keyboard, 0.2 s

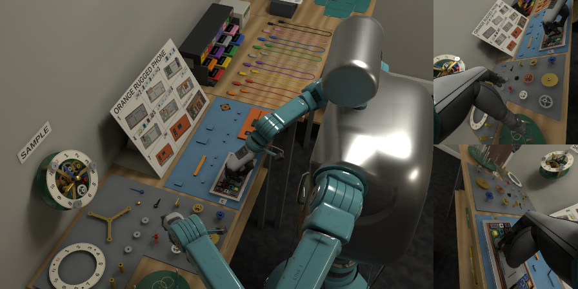R 57 1225 974, -1 100 -1, -94 -1 -35, 0, tips 21 44 80, 18 43 123, 6 44 74. L -110 1103 668, 0 100 0, 50 0 -87, 96, tips 15 12 123, 21 -106 124, 4 -106 125. Base. Camera 1253, -1 73 68, 100 1 0

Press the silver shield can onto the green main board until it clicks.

R> d1 r16 w4 index 0 1 1
